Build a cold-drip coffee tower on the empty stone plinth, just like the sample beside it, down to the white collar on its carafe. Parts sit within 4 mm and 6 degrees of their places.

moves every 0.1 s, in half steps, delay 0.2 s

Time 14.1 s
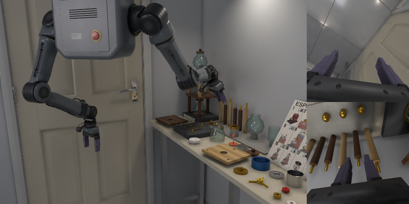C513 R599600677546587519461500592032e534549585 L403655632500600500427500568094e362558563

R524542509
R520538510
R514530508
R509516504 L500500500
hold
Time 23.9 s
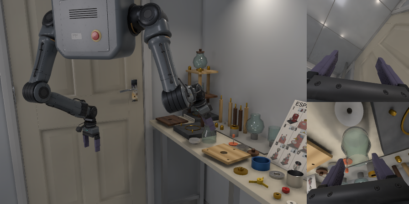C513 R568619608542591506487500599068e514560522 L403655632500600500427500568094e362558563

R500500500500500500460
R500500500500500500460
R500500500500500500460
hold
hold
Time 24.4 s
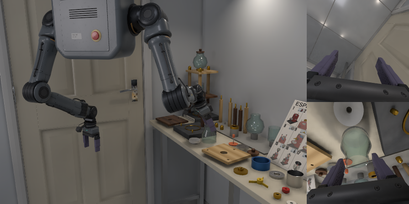C513 R568620608542591506486500599068e515560521 L403655632500600500427500568094e362558563

R500500500500500500460
R500500500500500500490
R500500500500500500490
R500500500500500500490
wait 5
R499480502
R498460506
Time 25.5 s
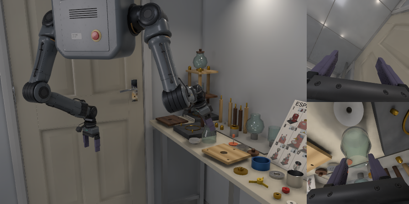C513 R568620608542591506486500599051e515560521 L403655632500600500427500568094e362558563

R490448522
R479442543
R471442566
R462450582
R458468593
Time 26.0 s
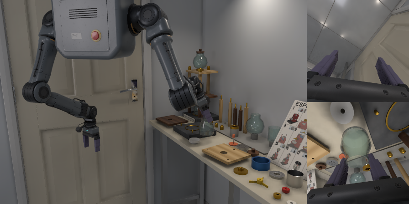C513 R565608615542591506486500599051e522558523 L403655632500600500427500568094e362558563

R457488595
R461508592
R466522583
R478530558
R489528530
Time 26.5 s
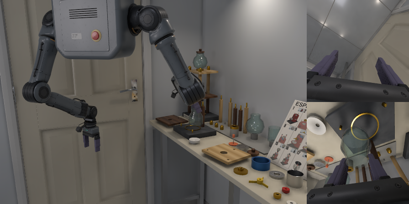C513 R554604639542591505487501599051e533558545 L403655632500600500427500568094e362558563

R496518509
hold
R500500500
hold
hold
R500502500
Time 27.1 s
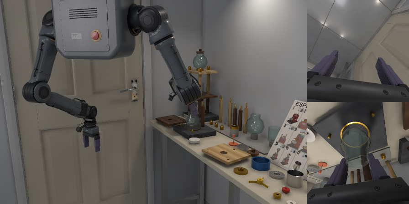C513 R552609646542591506486500599051e531559553 L403655632500600500427500568094e362558563

R500508500
R500510500
R500510500
R500510500
R500510500
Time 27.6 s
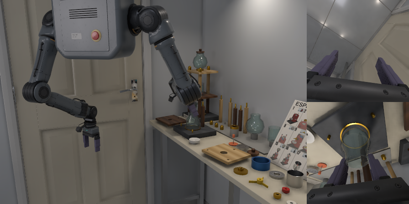C513 R552611646542591506486500599051e531559553 L403655632500600500427500568094e362558563

hold
hold
R500502500500500500513
hold
hold
hold
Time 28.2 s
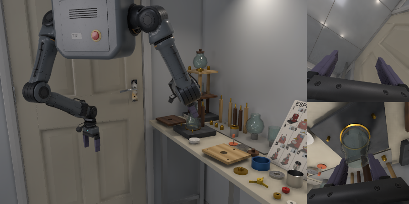C513 R552612646542591506486500599051e530559553 L403655632500600500427500568094e362558563

hold
hold
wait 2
R492482499
R484464498
R480454497
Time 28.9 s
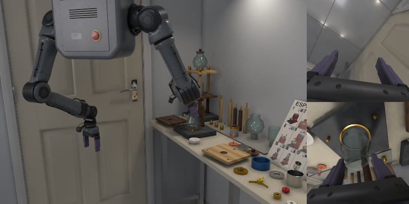C513 R552612646542591506486500599064e530559553 L403655632500600500427500568094e362558563

R479454494500502500500
R479464483499504502500
R480478469499508502510
R479494443499516502500
R479508421499524504500
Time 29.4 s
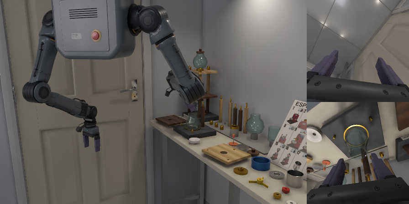C513 R546602644542591505488500599064e534557552 L403655632500600500427500568094e362558563

R480524411500530506500
R486534409500534506500
R495546412500534504500
R502558422500532504500
R510568435500530504500
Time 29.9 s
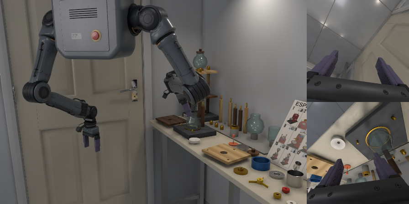C513 R541605623538592496511500599074e537555538 L403655632500600500427500568094e362558563

R513570449500526504500
R512558468501518503500
R510540485500510500500
R508520497500504500500
hold
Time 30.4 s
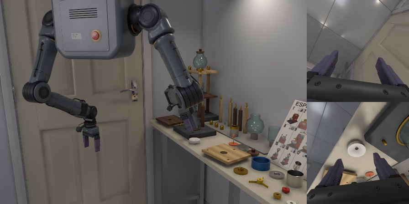C513 R543622607532594488536500593074e527557528 L403655632500600500427500568094e362558563

hold
hold
R505514498
R510530495
R511540494
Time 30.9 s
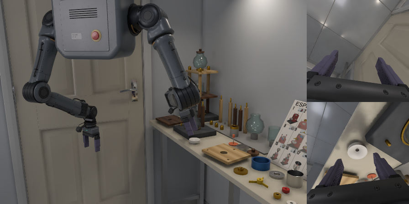C513 R544625606532594487538500593074e525558528 L403655632500600500427500568094e362558563

R513540494
R513536494
R510528495
R505514498
hold
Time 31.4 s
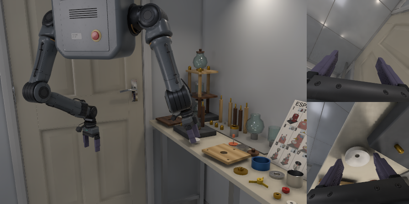C513 R548635605532594487538500593074e518561528 L403655632500600500427500568094e362558563

R500500500
R500500500500500500460
R500500500500500500460
R500500500500500500460
hold
R500500500500500500460
